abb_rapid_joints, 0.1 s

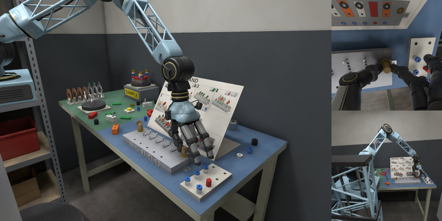R joints 16 56 -40 97 47 37 11, 568 -523 65, 1 -15 -99, 3 -99 15, 13, tips 0 -20 176, 30 95 176, 0 16 178, -30 95 176. Torso joints 594. Base. Camera 150 -1007 443, 54 77 -35, 82 -57 0
MoveAbsJ [16.0,56.5,-39.8,97.0,46.7,37.0,10.7], vmax, fine, tool0;
g_MoveTo 12.8;
Set_thumb [0.0,-20.0,175.5];
Set_index [30.3,94.8,176.0];
Set_middle [0.0,16.1,177.5];
Set_ring [-30.3,94.9,176.0];
Set_torso [593.8];
Set_base [0.0,0.0,0.0];

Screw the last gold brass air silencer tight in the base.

MoveAbsJ [11.5,60.7,-46.6,94.5,49.1,42.9,31.8], vmax, fine, tool0;
g_MoveTo 0.0;
Set_thumb [0.0,11.5,159.2];
Set_index [30.3,94.7,176.1];
Set_middle [0.0,-27.4,150.9];
Set_ring [-30.3,94.8,176.1];
Set_base [-0.1,0.0,0.0];
